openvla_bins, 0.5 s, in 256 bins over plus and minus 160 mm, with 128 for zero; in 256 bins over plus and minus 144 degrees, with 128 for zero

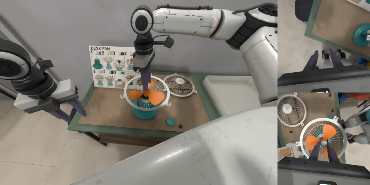R 41 -43 465, 12 65 75, -38 73 -57, 30. L -259 97 383, 0 62 78, 91 -33 27, 49. Base. Head -21 51. Camera 580, 0 -63 -78

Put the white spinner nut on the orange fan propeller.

128 129 130 128 128 128 0 128 128 128 128 128 128 97 128 128 128 128 128
